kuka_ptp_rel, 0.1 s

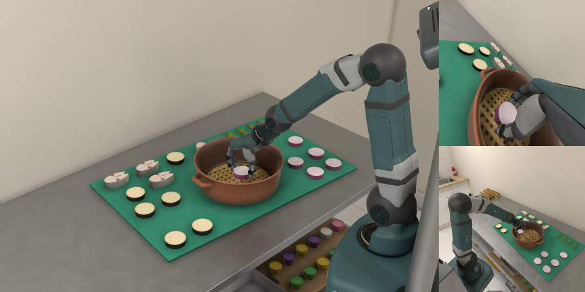R joints 13 7 130 7 0, 512 -92 102, 0 0 -100, 97 -23 0, 44, tips 15 15 124, 21 75 125, 4 74 125. Torso joints 586. Base. Camera -178 1218 1080, 43 -74 -52, -86 -50 0

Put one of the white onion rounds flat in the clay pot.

PTP_REL {A1 0.03, A2 2.00, A3 0.54, A4 -2.53, A5 -0.03}
GRIP(29.7)
SET_index({index_x -0.3, index_y -1.1, index_z -0.4})
